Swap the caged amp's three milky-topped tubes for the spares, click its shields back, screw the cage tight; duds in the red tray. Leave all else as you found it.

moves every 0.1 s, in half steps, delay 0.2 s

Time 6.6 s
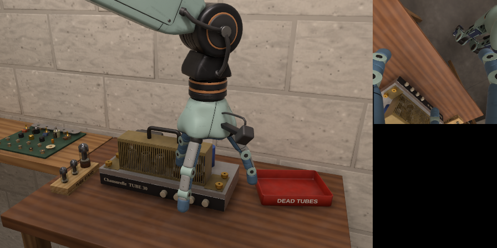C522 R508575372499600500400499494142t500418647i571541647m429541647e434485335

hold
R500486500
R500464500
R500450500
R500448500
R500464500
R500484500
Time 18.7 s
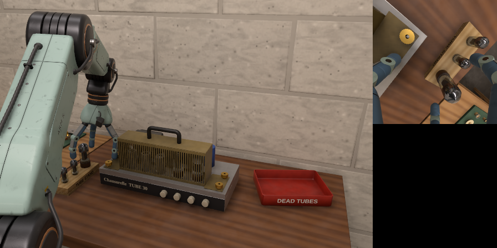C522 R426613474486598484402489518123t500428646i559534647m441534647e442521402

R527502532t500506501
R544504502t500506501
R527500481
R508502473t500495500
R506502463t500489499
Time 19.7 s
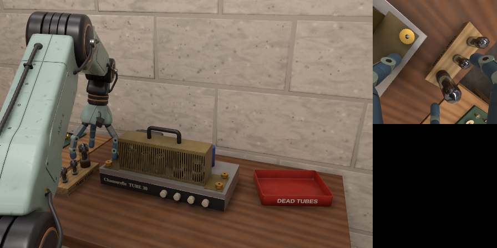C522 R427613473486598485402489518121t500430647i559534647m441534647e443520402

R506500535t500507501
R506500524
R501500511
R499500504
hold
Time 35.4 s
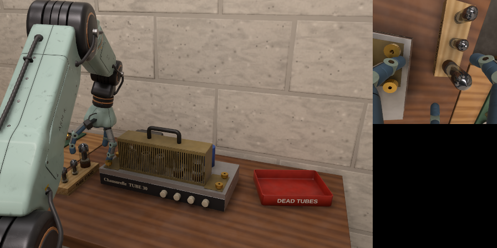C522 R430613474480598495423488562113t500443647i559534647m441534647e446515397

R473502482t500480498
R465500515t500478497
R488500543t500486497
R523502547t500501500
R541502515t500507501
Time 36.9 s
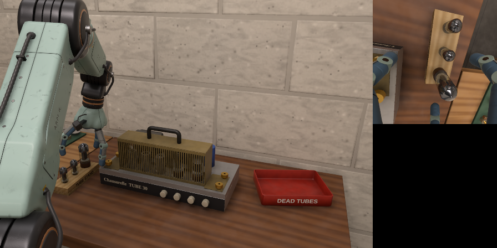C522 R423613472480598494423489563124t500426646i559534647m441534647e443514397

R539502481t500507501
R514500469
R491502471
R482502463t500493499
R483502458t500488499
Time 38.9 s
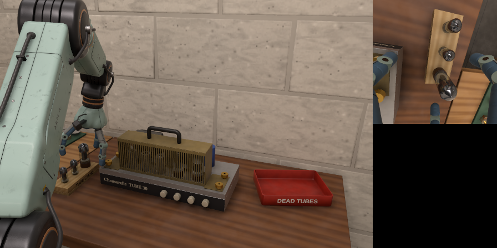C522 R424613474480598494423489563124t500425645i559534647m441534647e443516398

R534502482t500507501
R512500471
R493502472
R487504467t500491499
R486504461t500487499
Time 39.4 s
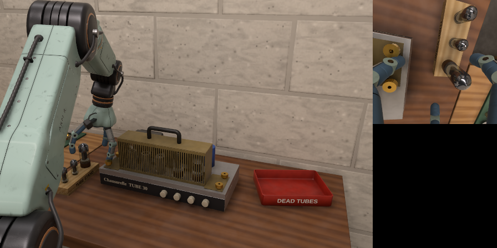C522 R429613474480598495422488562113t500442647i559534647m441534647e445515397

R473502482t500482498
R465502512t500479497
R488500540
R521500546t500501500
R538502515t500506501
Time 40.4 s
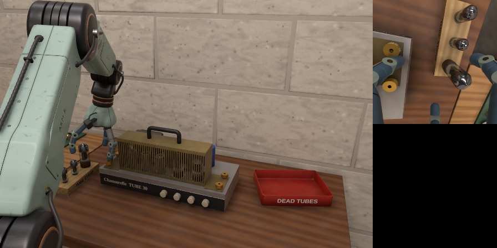C522 R430613475480598495422488562115t500439647i559534647m441534647e446516398

R463502472t500485498
R450502493496510502500t500482498
R477500520t500483497
R511500536t500498500
R522502533t500505501
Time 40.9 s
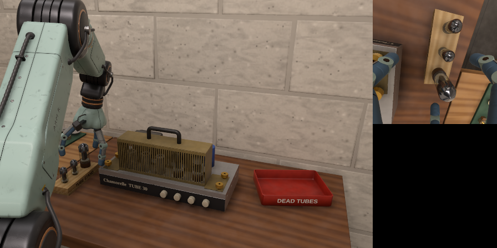C522 R423613473481598494422488562124t500426646i559534647m441534647e443515398

R515500519
R507498507
Rt500502500
hold
hold
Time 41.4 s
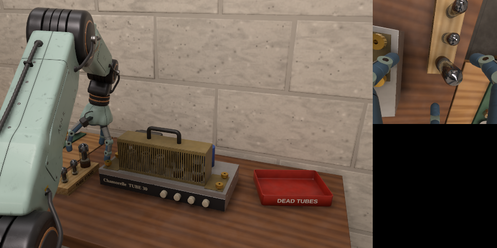C522 R427613478480598494423488563121t500431647i559534647m441534647e444519400

R500486500t500505500i495497500m505497500
R503472497t500511500i490494500m510494500
R509464490t500511500i490494500m510494500
R517464481500502500500t500508500i490494500m510494500
R521470476500510497500t500505500i490494500m510494500
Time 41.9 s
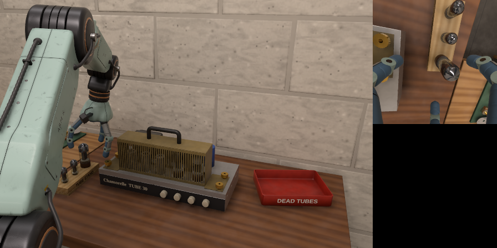C522 R428608477480598494423488563101t500441647i551529647m449529647e445516399

R521480473500522492500t500504500i490494500m510494500
R521488473499530489500t500505500i490494500m510494500
R521494476499532486500t500507500i490494500m510494500
R521498476499534486500t500509500i490494500m510494500
R518500476499534486500t500512500i489494500m511494500
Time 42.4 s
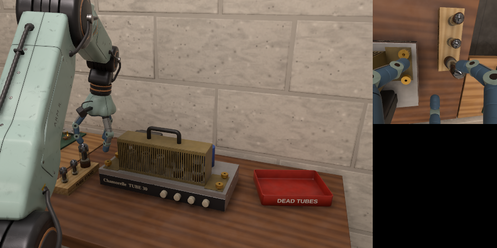C522 R433603471485599498435492576077t500448647i538522647m462522647e446509392

R518500476501534487500t500512500i489494500m511494500
R520500478501532487500t500512500i489494500m511494500
R524500473499526489500t500512500i495497500m505497500
R525506472498518493500t500512500i495497500m505497500
R520516478500510497500t500504499i498499499m502499499
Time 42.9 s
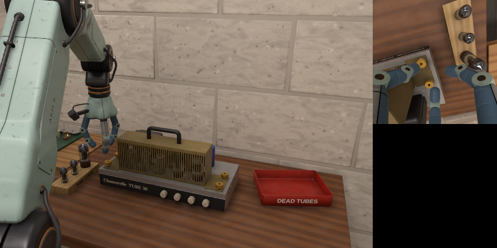C522 R439603465498600501460499592041t500466647i522513647m478513647e446503386

R513522485t500510496i484490493m516490493
R507516493t500505500i499499500m502499500
Rt500513496i486492493m514492493
Rt500499502i506504503m494504503
Rt500498502
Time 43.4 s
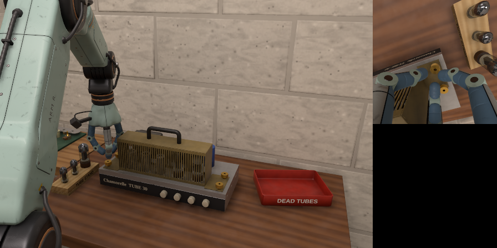C522 R443606460500600500466500594018t500479645i514508644m487508644e447501383

R500504500t500495503
R499520501
R499536501
R499536501m499500500
R500528500
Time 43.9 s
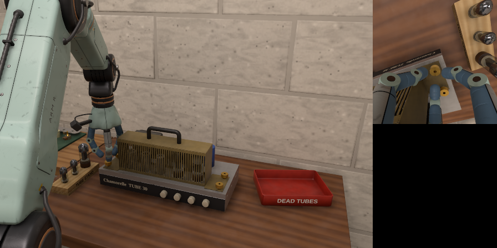C522 R443610460500600500466500594026t500479647i518511646m482511646e447503385

R500516497
hold
R500500500
hold
Rt500506500i496497500m504498500
hold
Rt500506500i496497500m504498500
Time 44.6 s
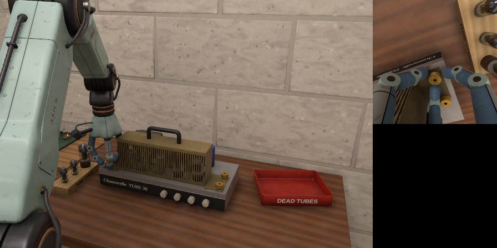C522 R442614460500600500466500594027t500478647i518511647m481511646e447504386

Rt500501500i495497500m504498500
Ri499500500m504498500
Rt500500499i500500499m504497500
Rt500506498i494497497m504498498
Rt500512495i486492493m510494494
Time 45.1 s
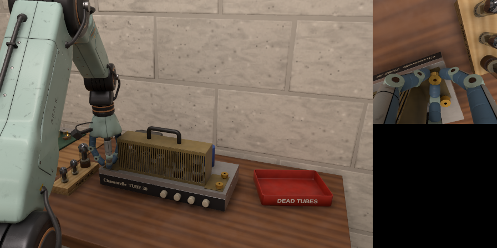C522 R442614460500600500466500594018t500483647i515509647m487508647e447504386

Rt500514494i483490491m514492491
R499498501
R499496501
R500494500i486490492m514493492
R500490500t500514493i484489491m516493491
R500486500t500516492i482488489m518491489
R499482504t500517491i479487487m519490488
R497482527499506499500t500512494i484491491m512492492
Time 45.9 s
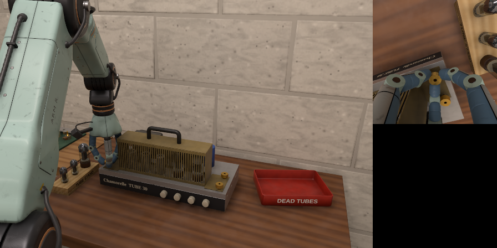C522 R442613460500600500466500594014t500485647i514507647m488508646e447504386

R498480557499512499500
R507486589500520500500
R522496608500524500500
R537508608500524500500i483491490m513491492
R547520595501524501500t500514493i481490489m515490491
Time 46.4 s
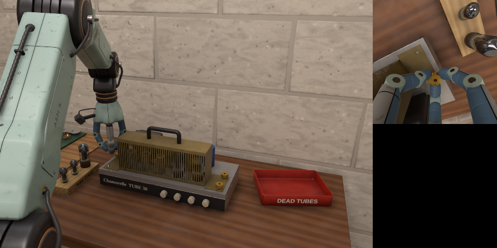C522 R443609475500600500477500597014t500485647i514507647m488508646e446509392

R537532560503516500500t500516492i479489487m517489489
R523536528503508500500t500516491i478488486
R509522508
Rt500511494i484491491m512492493
Rt500511495
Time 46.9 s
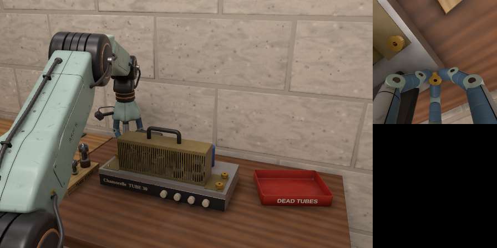C522 R452616492500600500492500600013t500486646i514508647m488508646e450530408

hold
Rt500509496i488493494m509494495
Rt500503498i496498498m503498498
Rt500499500i501501500m499501500
Rt500497500i503502500m498502500
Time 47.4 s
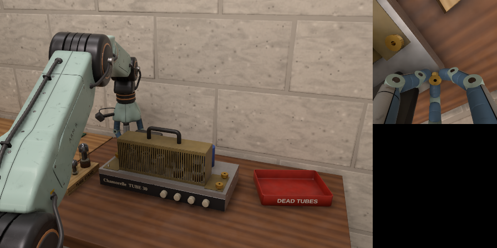C522 R452616492500600500492500600015t500484647i514508647m487508646e450530407

Rt500496500i504502500m496502500
hold
Rm498501500
hold
R499496499t500499500
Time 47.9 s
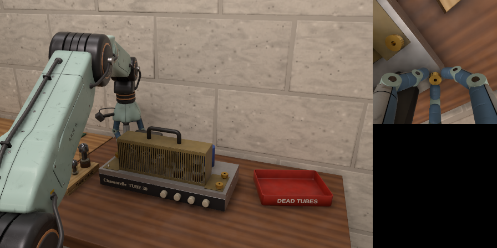C522 R452616492500600500492500600024t500480647i518510647m483510646e450530407

R498468490
R494440473499498499500m499500500
R485438439495484490500
R476462412492470485500
R480506423495476488500m499501501
R489544450t500499500
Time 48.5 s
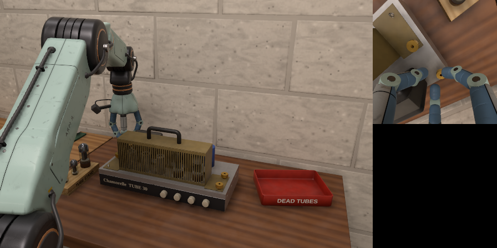C522 R450605483504600499484502599025t500479647i518510647m483510646e447515398

R495554479
R498540496
R501522499
Rm499499500
Rm498499500
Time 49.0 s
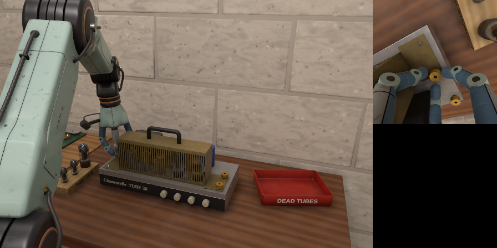C522 R448613473509600498476504597026t500478647i518510647m483511647e446513396

hold
Rt500505500i495497500m503496500
Rm504496500
Rt500505500i495497500
Rt500505500i499500499m505497500
Rt500505500m505497500
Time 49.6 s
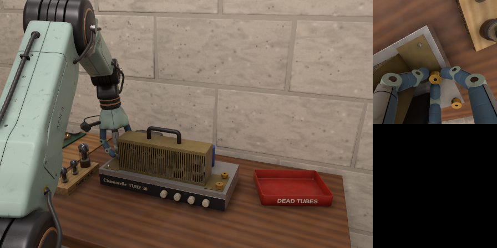C522 R448614473508600497476504597020t500483647i516509648m485509647e446514396

Rt500500499m505497500
Rt500504498i493496497m504498497
Rt500509495i485491493m511494493
Rt500513494i482490491m514492491
Ri483490491
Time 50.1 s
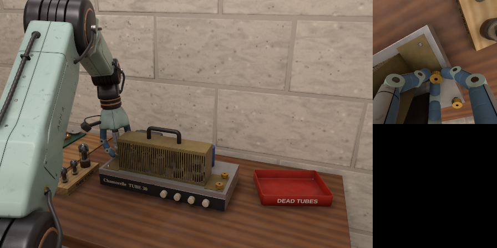C522 R448614473508600497477504597016t500484647i517510647m489507647e446514396

R500496500
R500494500i484489491
R500492500m513494493
R500490500
R499488504
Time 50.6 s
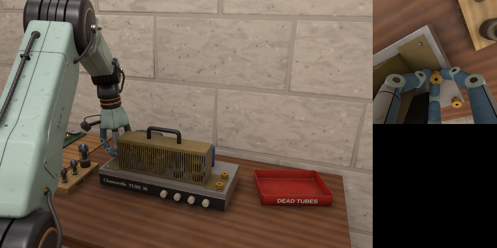C522 R448614473508600497477504597013t500486646i515510647m489505646e446513396

R496492529
R496500550
R501518544
R510528525
R509520508t500512494i483488490m514493492
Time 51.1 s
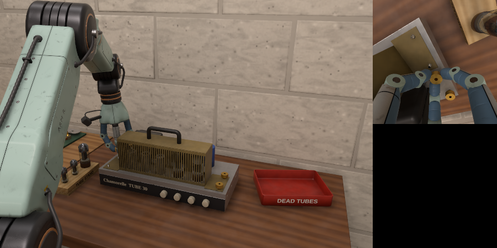C522 R447612480508600497477505597013t500486646i516509647m490506646e445519401

hold
R500502500m514494492
hold
Rt500509496i487491493m511495494
Rt500503499i495497498m503498498
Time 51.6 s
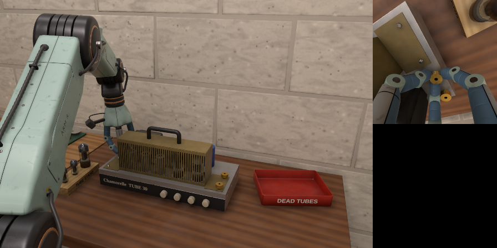C522 R448616482508600497477504597013t500486646i516509647m490506646e446521402

Rt500499500i501501500m499500500
Rt500497500i503502500m497501500
Rt500495500i504503500m496502500
Rt500492500i505503500m491505500
Rt500492500i503502499m493505500
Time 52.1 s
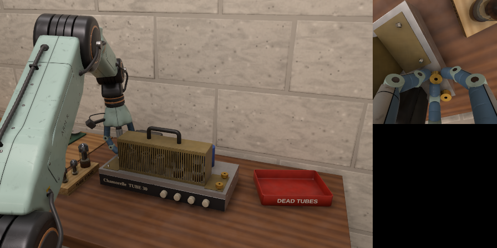C522 R448616482508600498477504597017t500484647i518510647m488507646e446521402

Rt500493500i500500499m495503500
R500494500
R500462500t500498500i499499500
R500424500t500501500
R501394499t500503500
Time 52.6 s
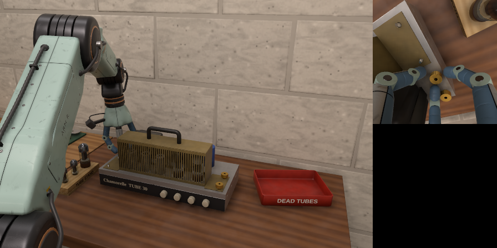C522 R449615482508600497477505597032t500474646i521512646m480511646e446520402

R504380496500502500500
R511376494500506500500
R523382489500514500500
R552416474500532500500
R581452460501552501500
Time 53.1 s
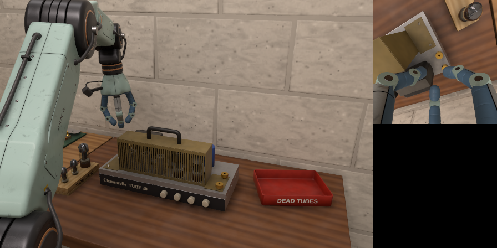C522 R450588482508600498479504598030t500477646i520511646m480511646e446514396

R603486450501564501500
R613508445501570501500
R614518444503572500500
R611516444503570500500
R613514445503570500500
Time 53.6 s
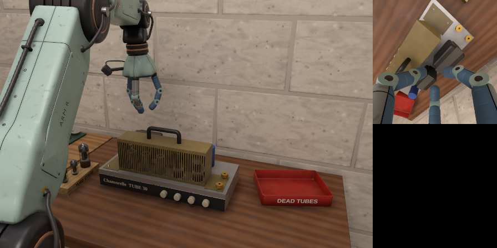C522 R475577469505600496533502595030t500477646i520511646m480511646e457504385

R613516445503570500500
R613516445503570500500
R613516445503570500500
R613516445503570500500
R614516444503570500500
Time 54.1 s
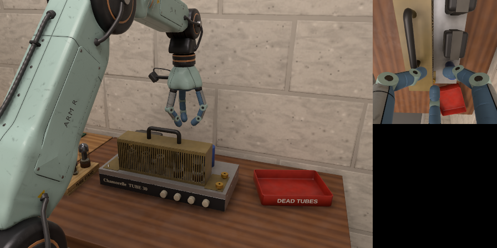C522 R505581454502600497584500554030t500477646i520511646m480511646e469502378

R611516444503570500500
R611518444503570500500
R605530449503566500500
R594550455501558499500
R563582471501538499500
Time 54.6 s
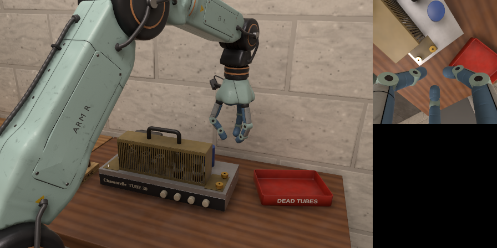C522 R536586439500600499600500491030t500477646i520511646m480511646e482505375

R532606485501520499500
R512604495501508499500
R504586498
R501548499
hold
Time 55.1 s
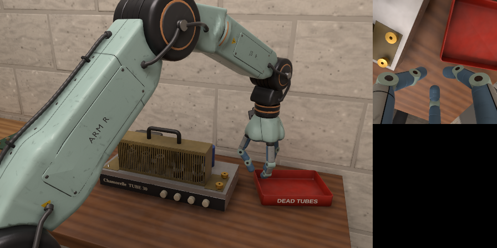C522 R548610433499600500594501465030t500477646i520511646m480511646e490513378

hold
hold
hold
R500502503t500493500i506504500m494504500
R502504504t500481500i516509500m484510500
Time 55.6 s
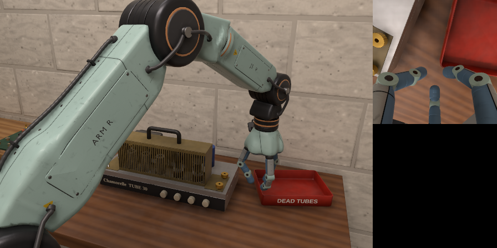C522 R548613433500600500594500466030t500477646i520511646m480511646e491514378

R502506507t500471500i525515500m475515500
R498506509t500465500i531518500m469518500
R480502514t500473500i525515500m475514500
R460500521
R466498529
